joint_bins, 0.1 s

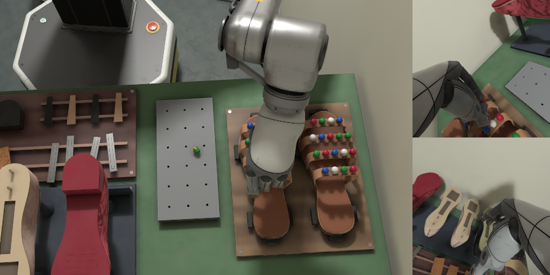R joints 87 30 -58 91 -125 95 -108, 631 56 301, 0 0 -100, 100 0 0, 104, tips 9 -10 133, 25 112 135, 7 113 135, -11 113 131. L joints 12 54 -1 100 52 -65 5, 624 536 89, 7 -1 -100, -99 12 -7, 0, tips 18 -40 122, 19 -61 124, 7 -47 73, -11 -44 65. Torso joints 746. Base. Camera 862 483 839, -37 -5 -93, -9 100 -2

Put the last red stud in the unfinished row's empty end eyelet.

128 128 128 128 128 128 128 255 128 128 128 128 128 128 128 128 128 128 128 128 128 128 128 128 128 129 128 0 128 128 128 128 128 128 128 128 128 128 128 128 128 128 128 128
